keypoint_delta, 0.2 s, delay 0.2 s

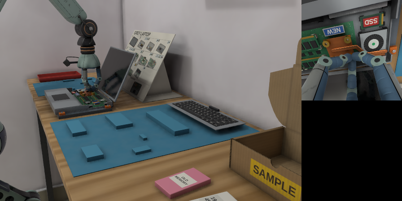R -266 306 1249, 0 100 -1, 26 1 96, 1, tips 0 -8 144, 9 3 144, -6 5 145. Base. Camera 345, 0 28 96, 100 2 0

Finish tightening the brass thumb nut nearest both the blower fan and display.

R502506500489500514508500487t500511494i482492489m516490489 B500500500
